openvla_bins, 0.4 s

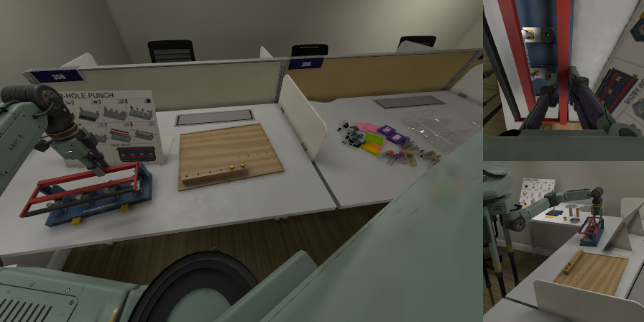R -486 29 553, -2 69 72, -33 -69 65, 16. Base. Head -32 48. Camera 542, 0 -67 -74

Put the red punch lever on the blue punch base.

127 133 132 129 131 125 0 128 128 128 128 128
